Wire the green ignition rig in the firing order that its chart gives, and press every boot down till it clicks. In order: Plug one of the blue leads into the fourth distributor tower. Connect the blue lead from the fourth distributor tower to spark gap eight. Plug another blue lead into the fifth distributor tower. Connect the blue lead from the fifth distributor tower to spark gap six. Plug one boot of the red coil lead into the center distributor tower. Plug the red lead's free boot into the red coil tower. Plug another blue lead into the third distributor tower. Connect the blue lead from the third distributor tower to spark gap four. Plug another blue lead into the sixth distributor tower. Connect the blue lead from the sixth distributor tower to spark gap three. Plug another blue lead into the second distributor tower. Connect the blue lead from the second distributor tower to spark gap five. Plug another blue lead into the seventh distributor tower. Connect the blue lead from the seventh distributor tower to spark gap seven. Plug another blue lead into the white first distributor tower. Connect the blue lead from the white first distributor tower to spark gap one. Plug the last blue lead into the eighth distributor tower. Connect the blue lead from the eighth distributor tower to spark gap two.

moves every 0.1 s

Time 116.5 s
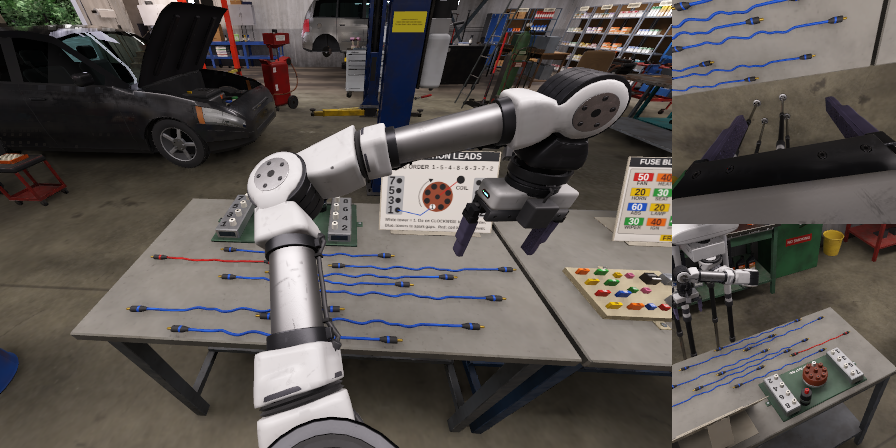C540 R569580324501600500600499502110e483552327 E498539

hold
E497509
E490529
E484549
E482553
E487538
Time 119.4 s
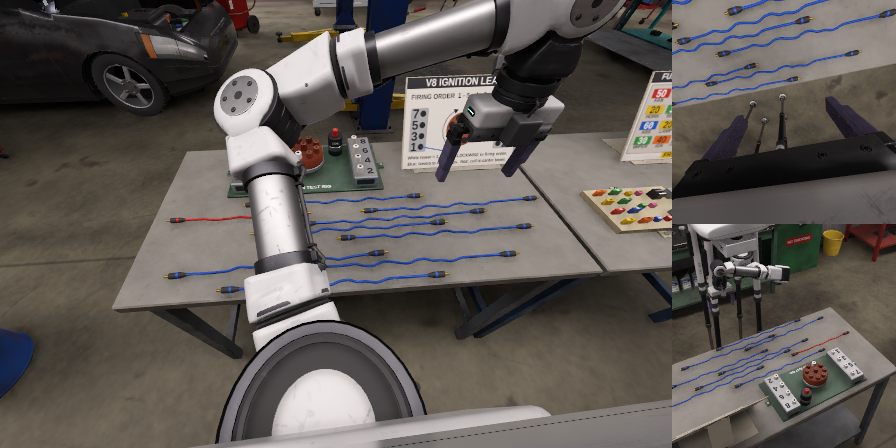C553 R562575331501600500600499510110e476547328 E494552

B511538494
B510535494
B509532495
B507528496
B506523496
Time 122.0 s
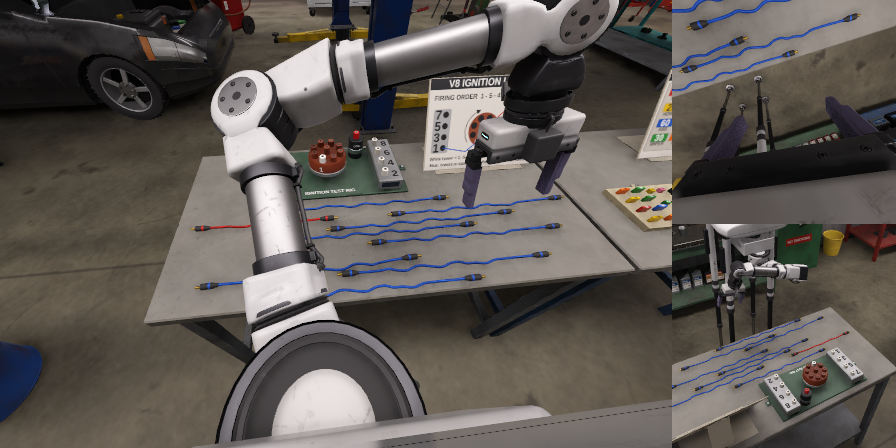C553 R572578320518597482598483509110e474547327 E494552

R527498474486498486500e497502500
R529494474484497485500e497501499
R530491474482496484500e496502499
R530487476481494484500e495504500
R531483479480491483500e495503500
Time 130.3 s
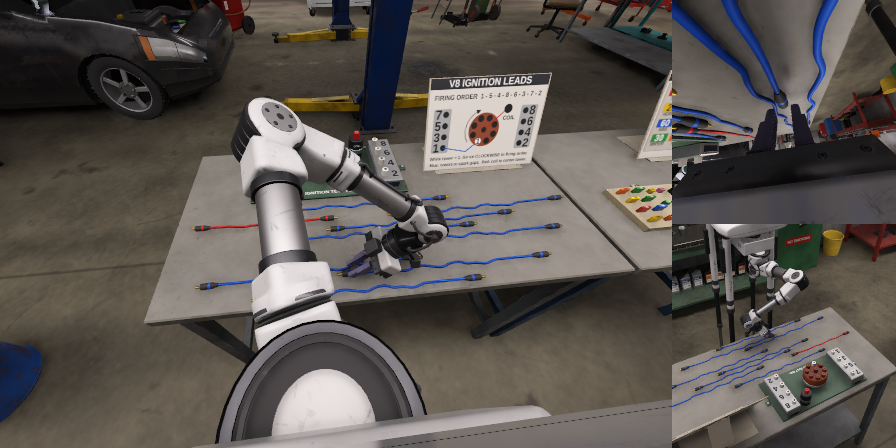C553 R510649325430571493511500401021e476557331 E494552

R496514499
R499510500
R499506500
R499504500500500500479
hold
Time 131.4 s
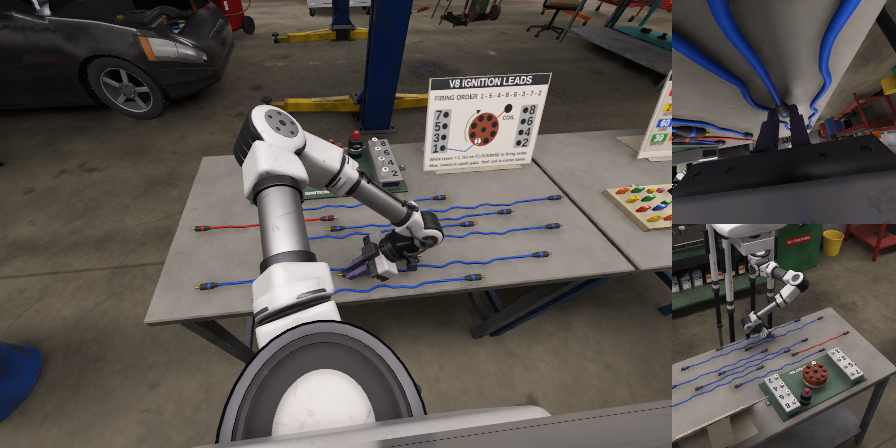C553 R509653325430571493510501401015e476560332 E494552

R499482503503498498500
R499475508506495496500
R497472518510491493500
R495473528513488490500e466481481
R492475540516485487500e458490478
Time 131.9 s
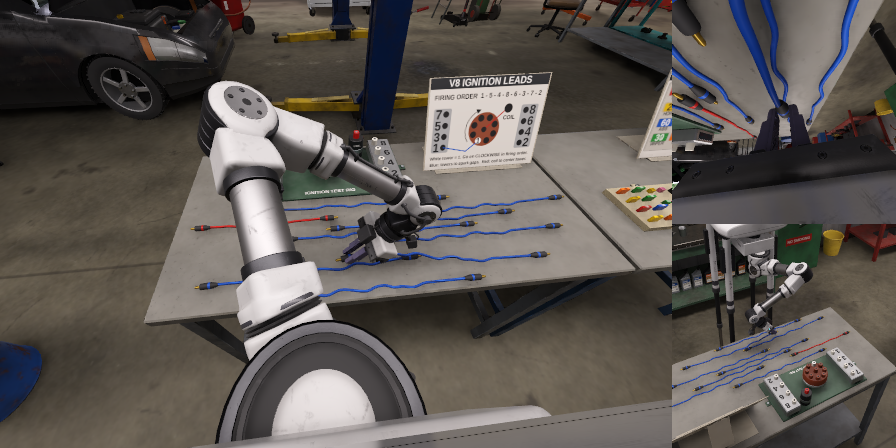C553 R508642330437577495520510403015e466549325 E494552

R490477549518484486500e458496477
R489479554520483485500e458508478
R489481555520483485500
R489482554520483484500
R490482553520483484500
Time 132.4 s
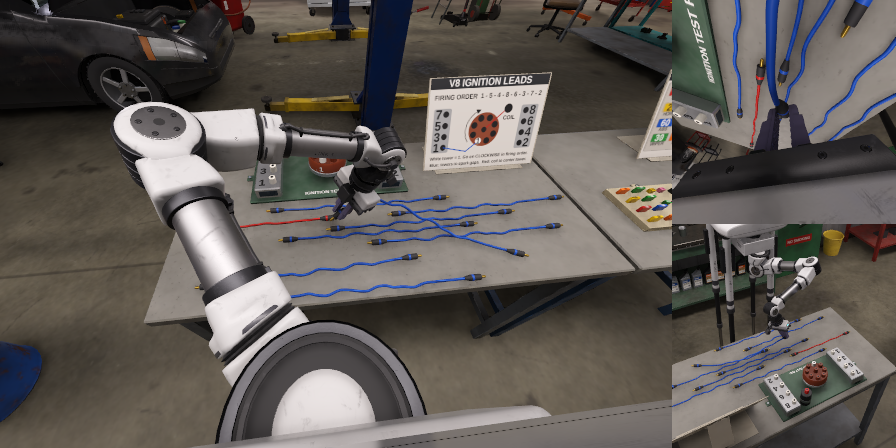C553 R503630357460591508554530421015e446551314 E494552

R490482552521482484500e481502485
R491482551521482484500e484502487
R491482550521482484500e486506489
R491481549520483484500e487509491
R491480550520483484500e490511494
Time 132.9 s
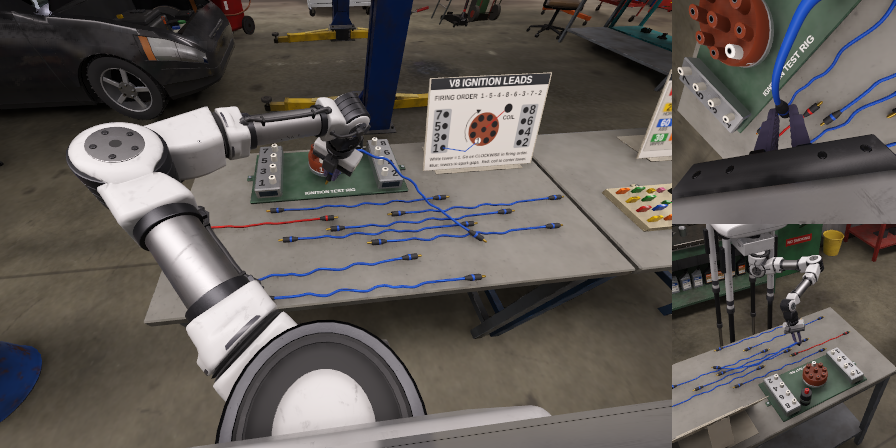C553 R497620384481593533584532457015e438554308 E494552

R490479551521482484500e492513497
R491481551520483484500e495514500
R490483551519484485500e498514503
R491488549518485486500e501516506
R493494545517486487500e503518508
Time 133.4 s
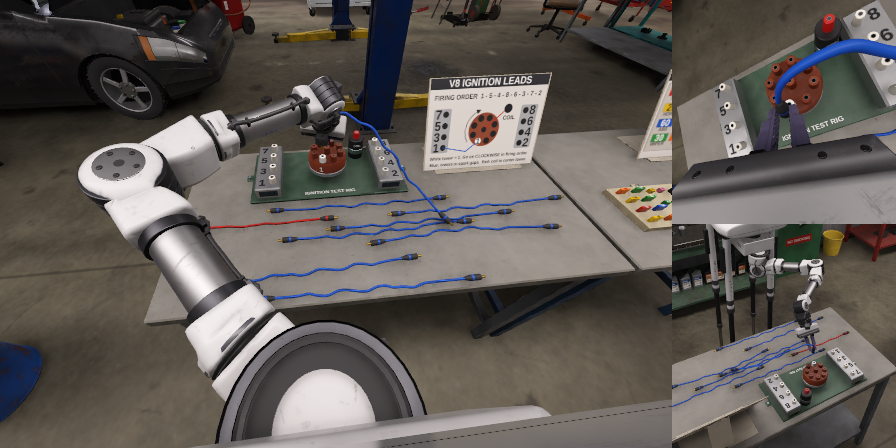C553 R491610411491580559599515495015e436561309 E494552

R495504537513489490500
R497510528509493493500
R499511519505496497500
R501509511502499499500
hold
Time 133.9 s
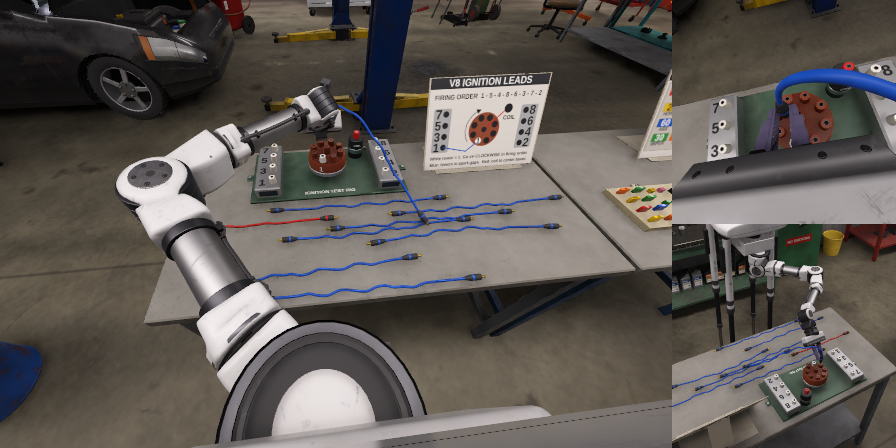C553 R489612427492569571599501511015e438569313 E494552

R501502501
R501501500
hold
hold
hold
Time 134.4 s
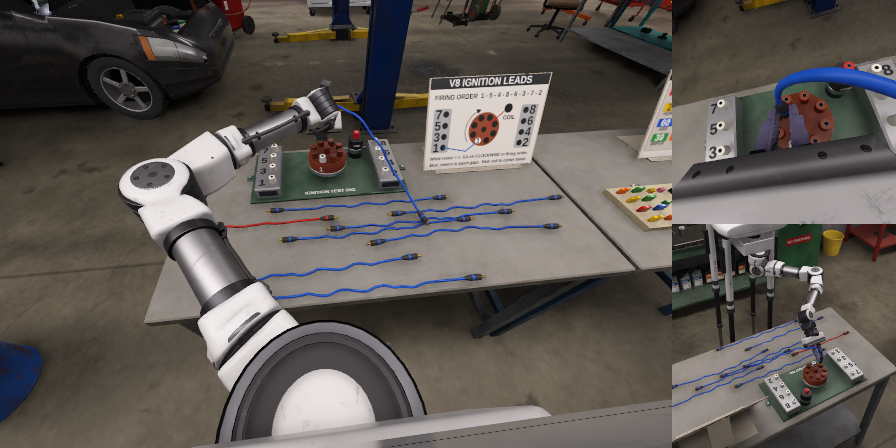C553 R489613427492569572599501510015e438569313 E494552

hold
hold
hold
hold
hold
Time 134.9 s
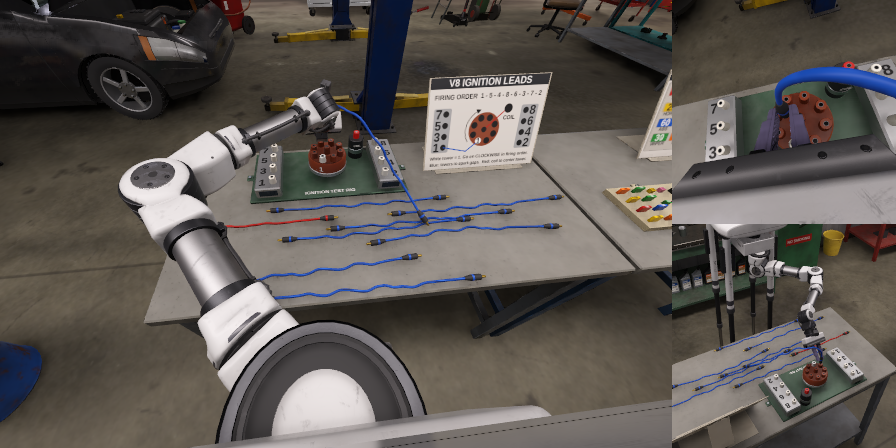C553 R489613427492569571599501510015e439569313 E494552

hold
R500501502
R500503505
R500504506500500499500
R500503506
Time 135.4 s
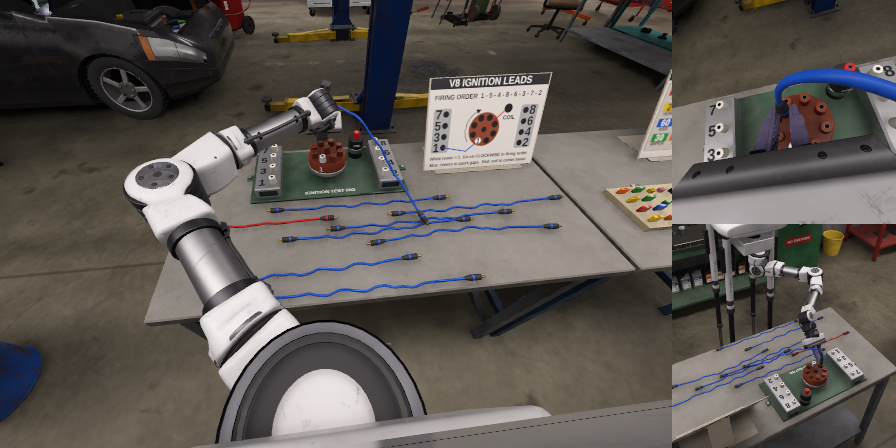C553 R489614429492570571599500510015e439570314 E494552

R499503506
R499503506
R500504506e503499502
R500503506
R500503506
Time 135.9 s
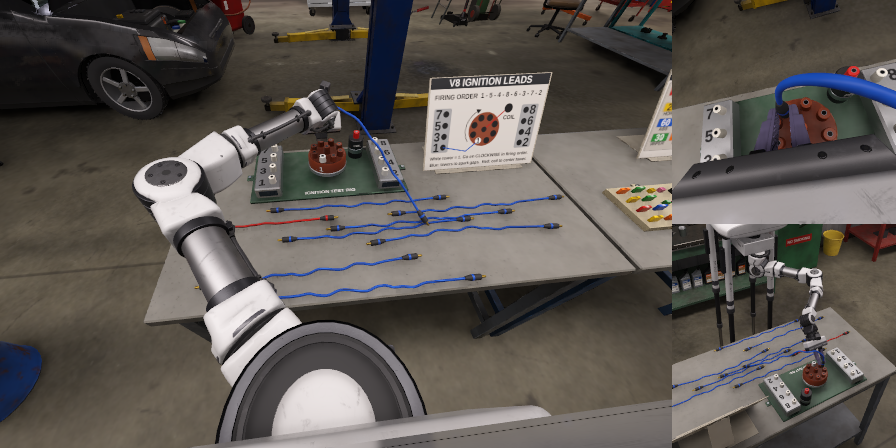C553 R489616432492569572599500510015e441571316 E494552

R499503506
R499503506
R500503506
R500504506
R500504506
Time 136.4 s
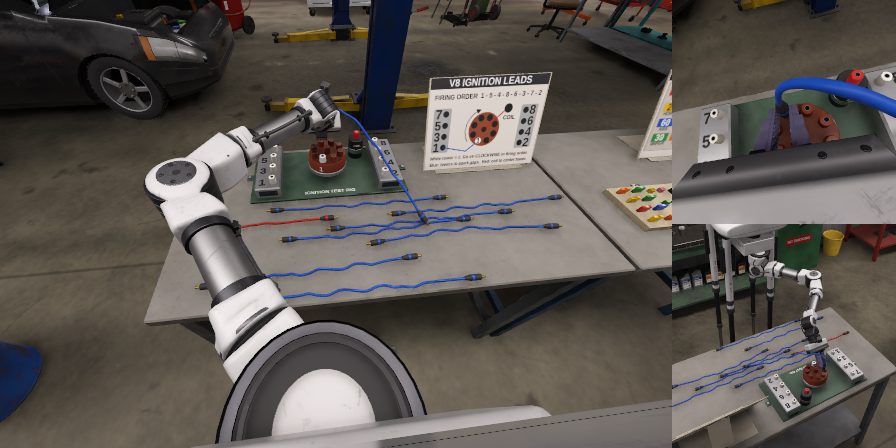C553 R488618435492570571599500510015e443573317 E494552

R500503506500500499500
R499503506
R499505504
R500507501
R500509500
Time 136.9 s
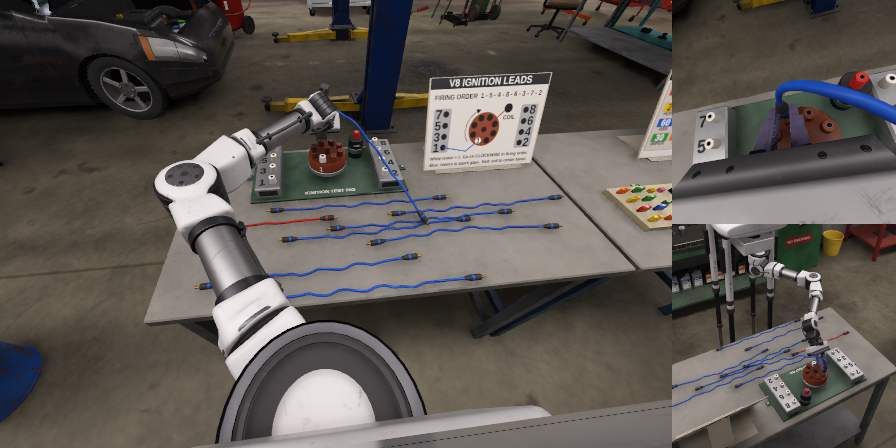C553 R488620438493570571599499510015e445575319 E494552

R500510500
R500511500
R500514500e500503500
R500514500
R500515501
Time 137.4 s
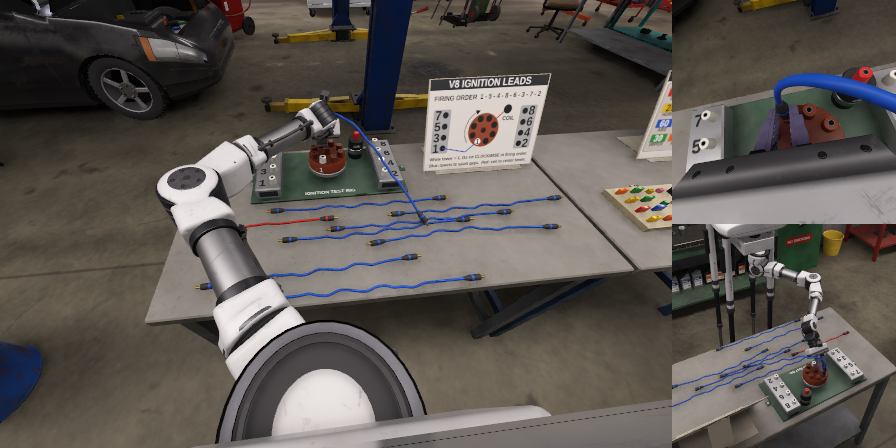C553 R488623438493568573599499510015e444577319 E494552

R500515501
hold
R500508501
R500504501
R500501501
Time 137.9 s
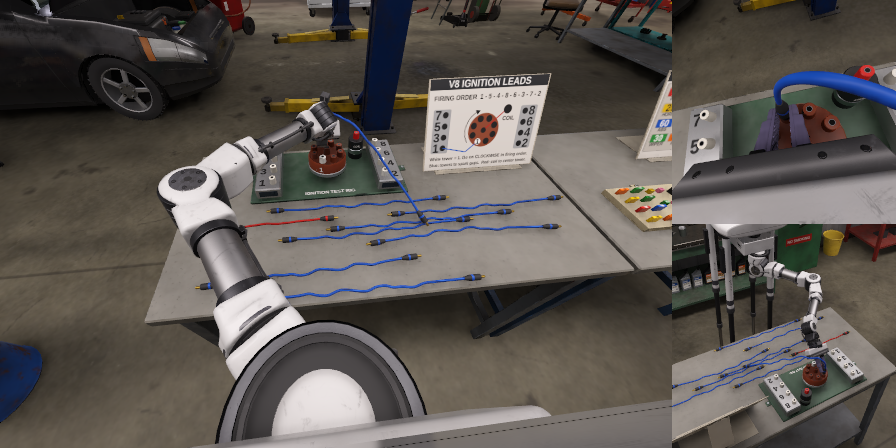C553 R488624438493569572599500510015e444577319 E494552

R500499500
R500498500
hold
hold
hold
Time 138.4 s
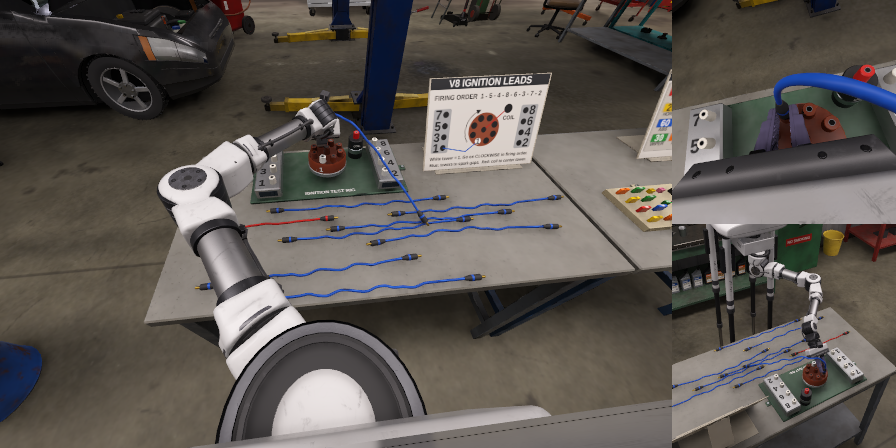C553 R488624438493570571599500510015e445577319 E494552

R500498500500500500510
hold
hold
hold
R500500499
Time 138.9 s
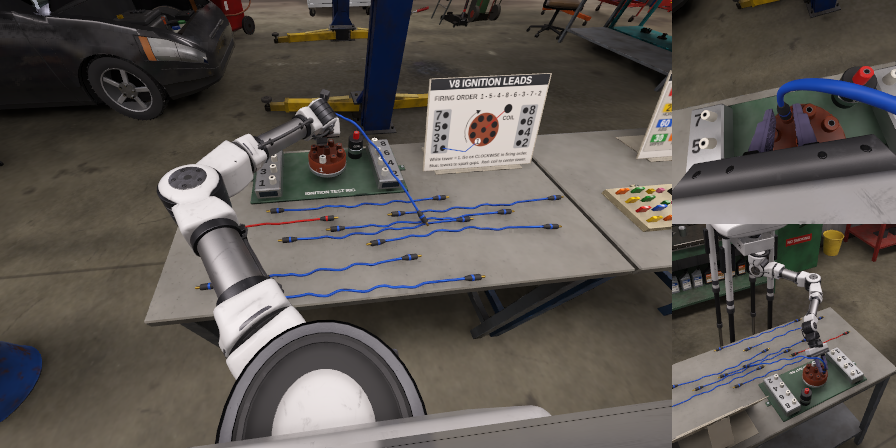C553 R488624438493570571599500510025e445577319 E494552

R501498496
R502493491499499500500
R505488484498498499500
R511487477495497498500e496487496
R520491472491495496500e502484500
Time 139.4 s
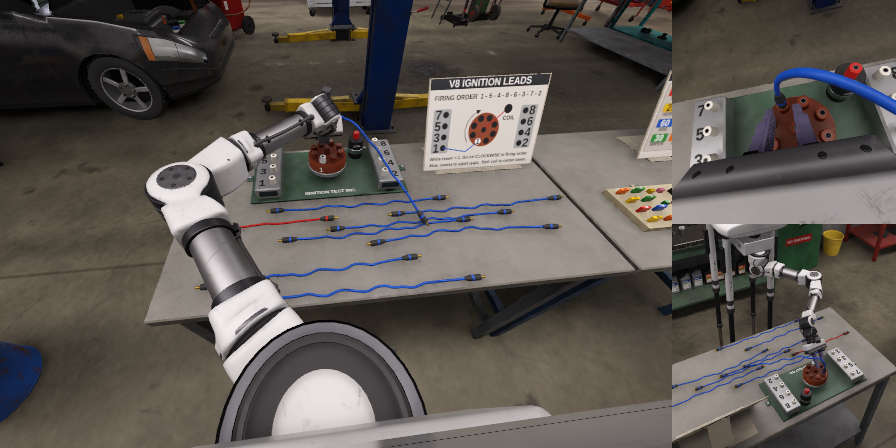C553 R491619431492572569599498513025e443573317 E494552

R531497470488494495505
R542504468486493494500
R548511466485491493500e521498515
R553515464483490492500e526502518
R555517463481489492500e530505519
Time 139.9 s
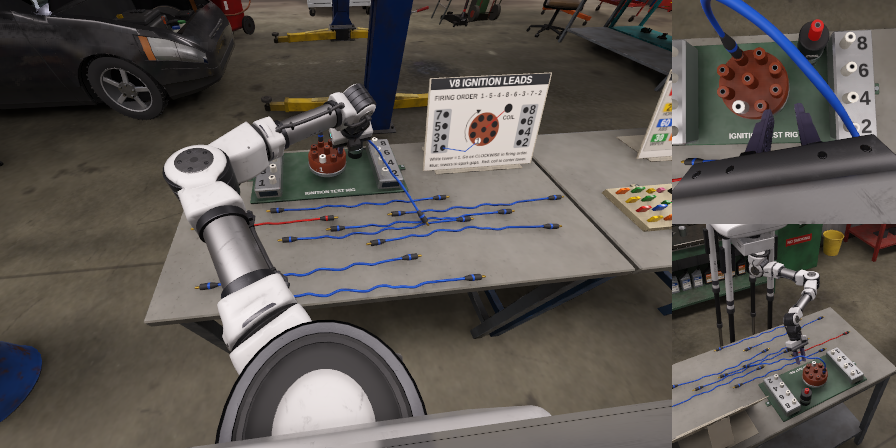C553 R512622413493588547595492529030e451570323 E494552

R556517462480489491500e532508519
R555516461479488491500e533511518
R555513460479488491500e531513515
R555511460480489491520e531513514
R554509461481490491500e529515511
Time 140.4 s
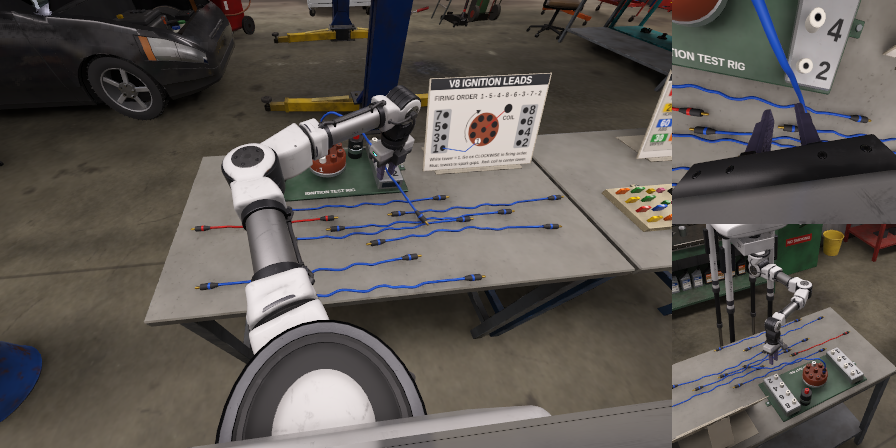C553 R542630392502599512585492552030e468576331 E494552

R552507464483490492500e528514510
R547508467485491493500e525514507
R541509472487493494500e521513505
R532514479489494495500
R522516485491495496500
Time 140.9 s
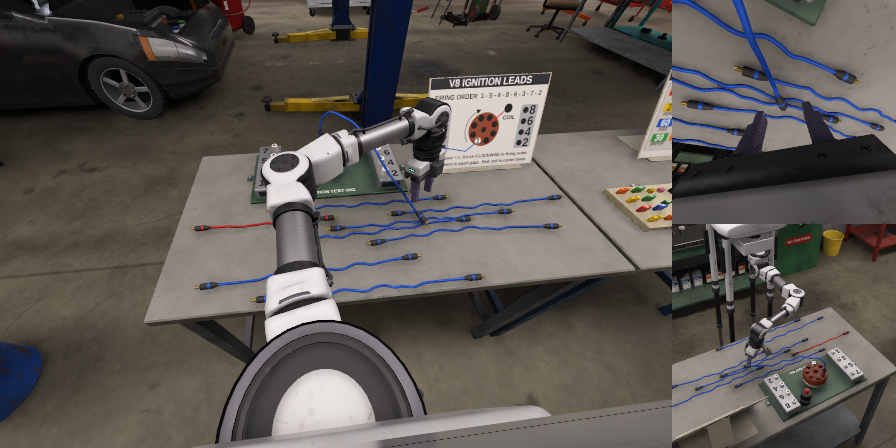C553 R566635376514598486575498566050e481583335 E494552

R512513492494497497500
R506509496497498498500
hold
R500501500
hold
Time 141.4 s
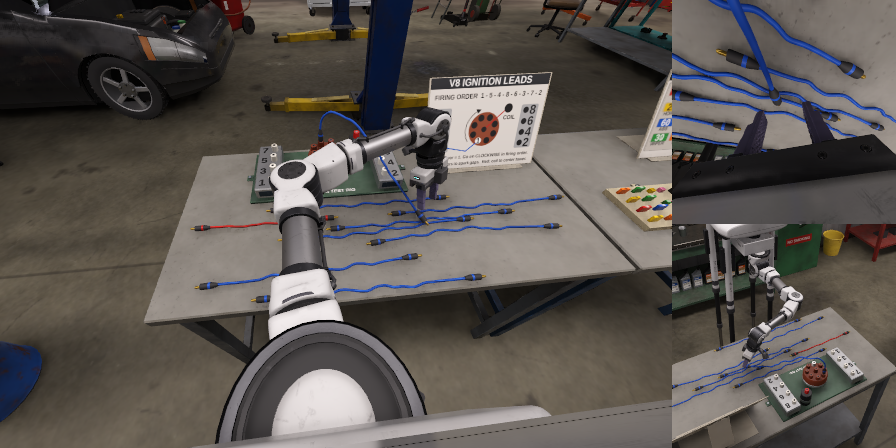C553 R569639373518597481573500568050e483587335 E494552

hold
R500506496498501498469
R500512492495502496500
R499519490494502495500
R499522490495502494500
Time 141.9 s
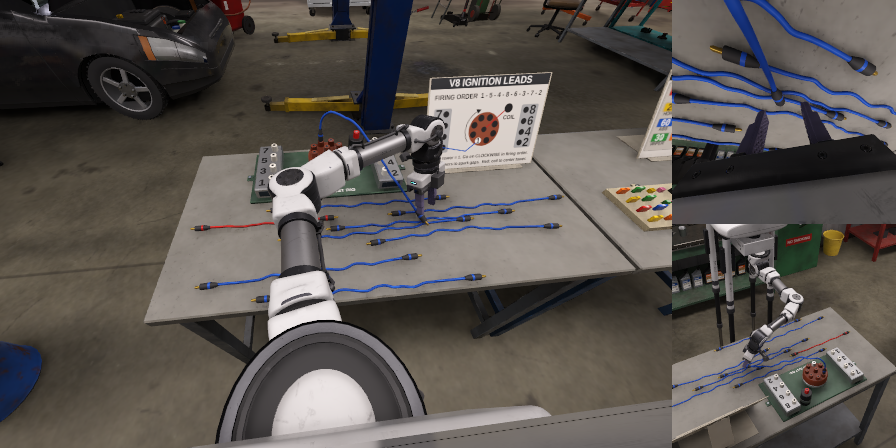C553 R569643371522595476574500567039e481592334 E494552

R500522493496501496500
R499518498
R499513501e500503499
R499509501
hold
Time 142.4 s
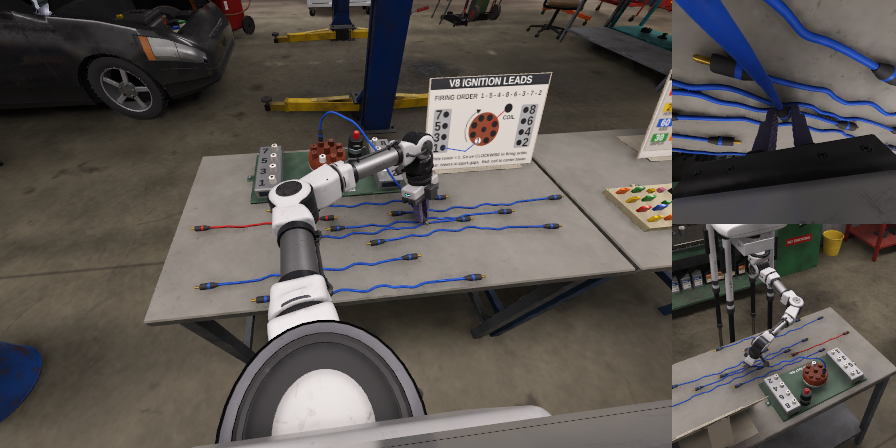C553 R568652369525593472575500566019e480598333 E494552

R500502500
R500500500500500500481
R500500500
hold
hold
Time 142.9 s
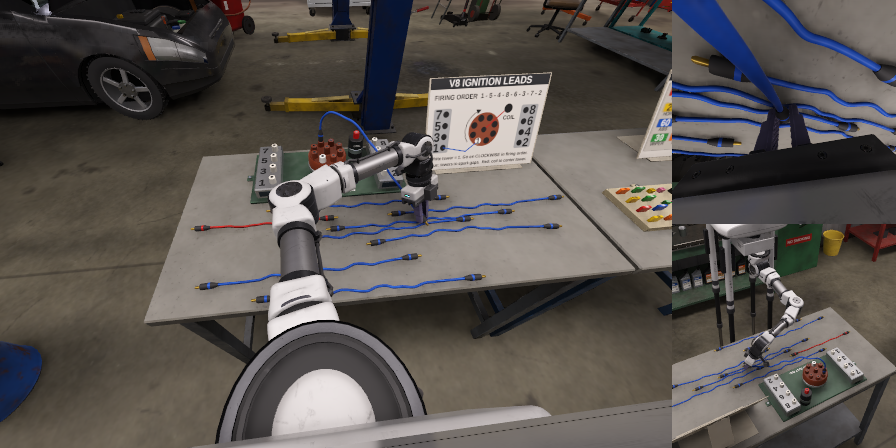C553 R568653369525593472575500566015e480598333 E494552

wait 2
R500495500
R499489501501500500500
R498480505503501502500
R496474512506503504500
R491472525511505506500
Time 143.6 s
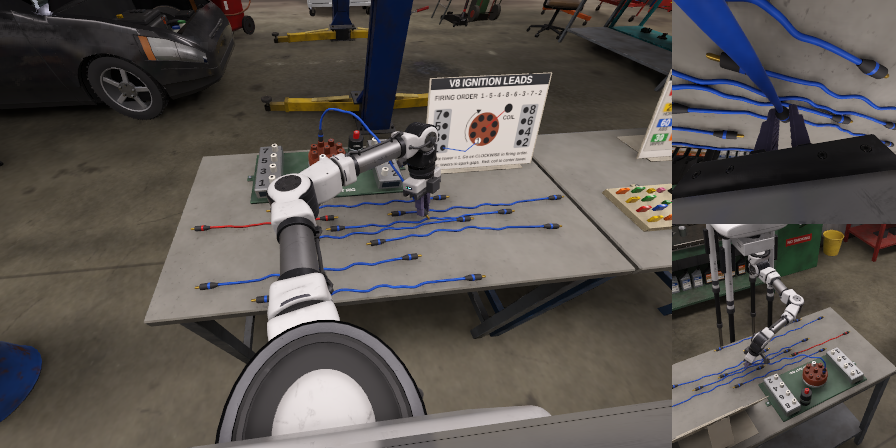C553 R568645372521595476576499565015e481593334 E494552

R485474538515506508500e507467505
R481478551518506510500e512467505
R478481560520507511500e514471504
R476482565523508512500e514476503
R475482568525509514500e514479501
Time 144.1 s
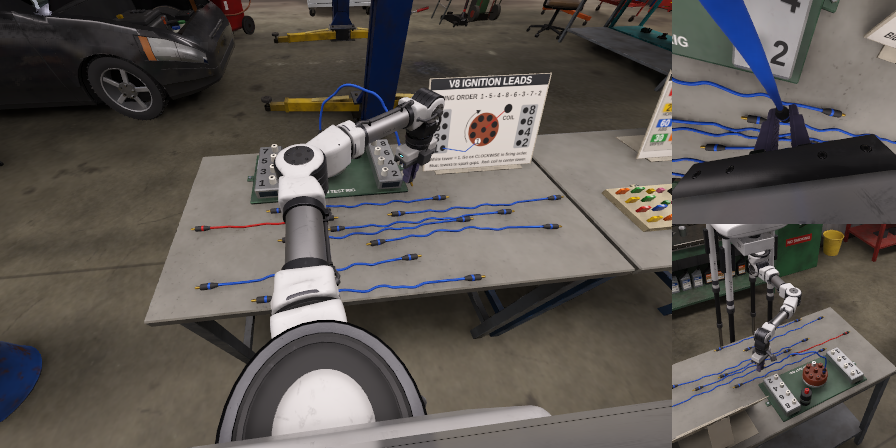C553 R557634399503600507585494553015e487578336 E494552

R475482569526509514500e514482501
R475481569526509514500e514486501
R476481567524509513500e513492500
R478484564523509512500e514496501
R480491557520507510500
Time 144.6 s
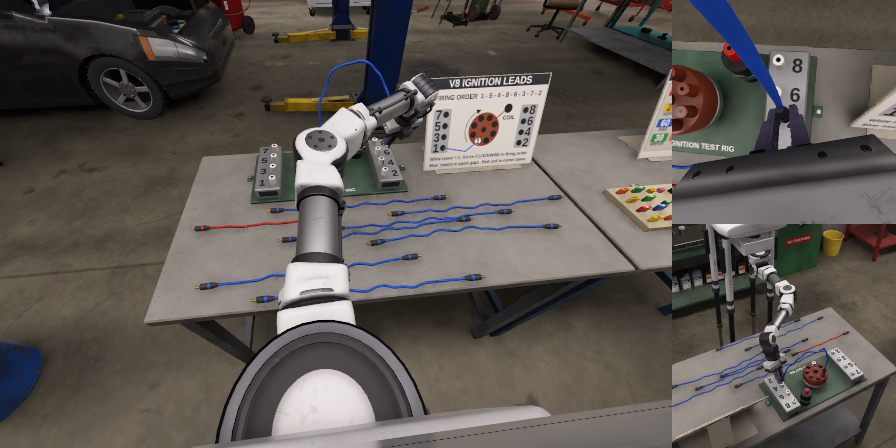C553 R545623435485585550593496536015e495572336 E494552

R483497550517506509500
R486506541514505507500
R490512531510504505500
R494512520506502503500
R497510512503501501500
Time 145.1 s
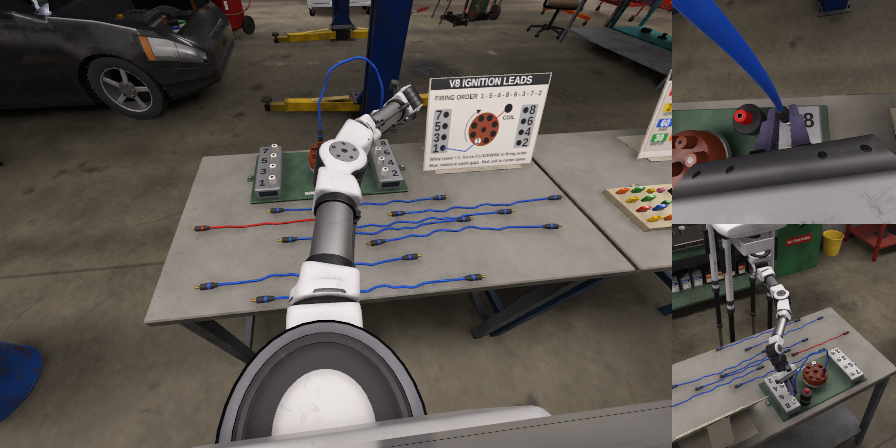C553 R538625454480571567596500528015e504578337 E494552

R499506505
hold
R499501500
hold
hold
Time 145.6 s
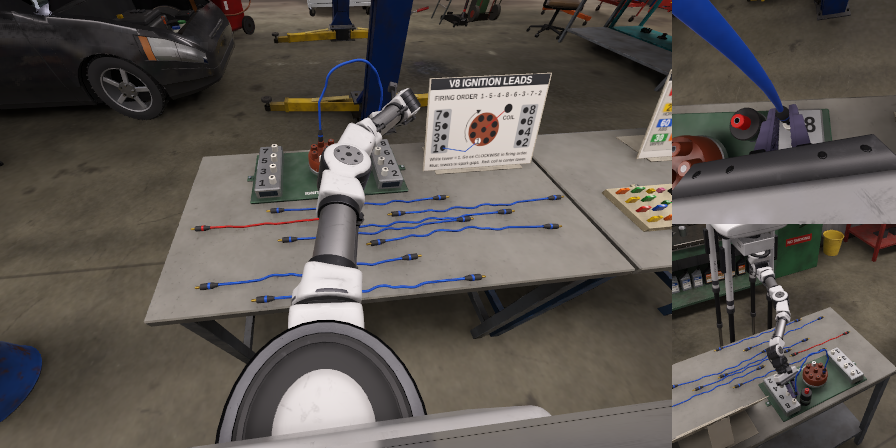C553 R538627456480570569596500528015e505579337 E494552

hold
hold
R501503499
R501507498
R501508499
R500508500
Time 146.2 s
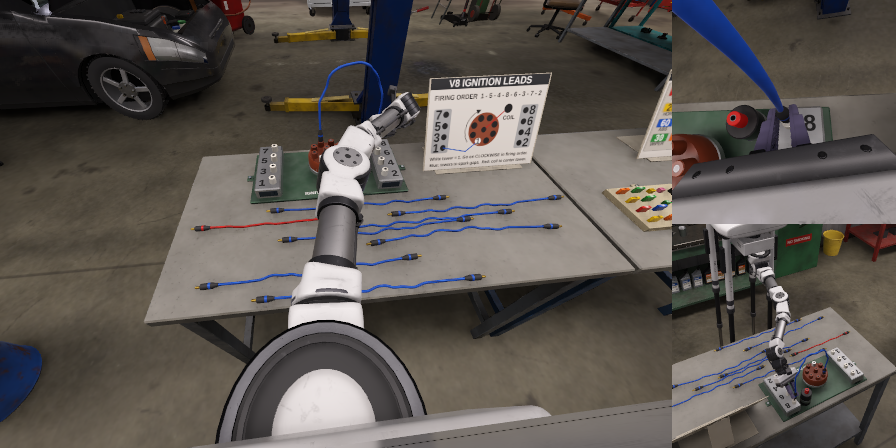C553 R538629455480570569596500528015e505580337 E494552

R501509499
R500510499
R500511500
R500514500499500500500
R500514500
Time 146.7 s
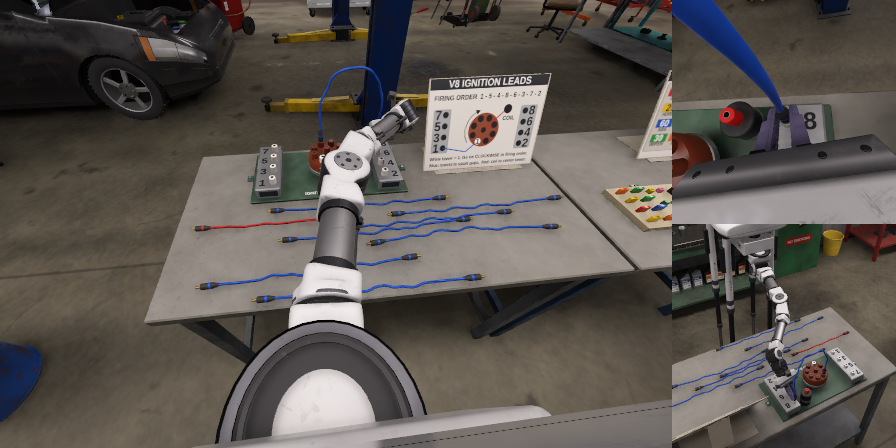C553 R538633456480569569596500528015e505583337 E494552

R500515500
R500515500
R500511500
R500508500e503499500
R500504500
